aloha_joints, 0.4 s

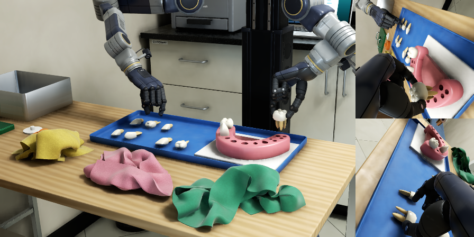R joints 57 86 -109 99 121 -42 -66, 429 -125 53, 7 10 -99, 7 99 10, 23, tips 15 21 124, 15 73 126, 6 43 74, -10 40 66, -21 39 60. L joints 79 54 -63 96 94 -93 -98, 442 307 123, 46 -8 -88, 15 99 -1, 17, tips 14 -25 124, 14 -69 125, 7 -45 63, -10 -42 56, -22 -42 51. Torso joints 537. Base. Camera 1629 818 560, -77 -55 -33, -57 82 -4
[1.374, 0.937, -1.091, 1.673, 1.642, -1.629, -1.712, 0.18, 0.014, -0.025, 0.124, 0.014, -0.069, 0.125, 0.007, -0.045, 0.063, -0.010, -0.042, 0.056, -0.022, -0.042, 0.051, 0.993, 1.497, -1.911, 1.723, 2.119, -0.735, -1.148, 0.23, 0.015, 0.021, 0.124, 0.015, 0.073, 0.126, 0.006, 0.043, 0.074, -0.010, 0.040, 0.066, -0.021, 0.039, 0.060, 0.537, 0.000, 0.000, 0.000]

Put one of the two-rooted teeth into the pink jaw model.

[1.407, 0.855, -1.149, 1.664, 1.561, -1.601, -1.797, 0.02, 0.016, -0.045, 0.119, 0.018, -0.050, 0.120, 0.007, -0.044, 0.063, -0.011, -0.042, 0.056, -0.022, -0.042, 0.051, 0.985, 1.443, -1.964, 1.688, 2.100, -0.697, -1.195, 0.18, 0.015, 0.024, 0.124, 0.015, 0.069, 0.125, 0.006, 0.044, 0.074, -0.010, 0.040, 0.066, -0.021, 0.039, 0.059, 0.538, 0.000, 0.000, 0.000]
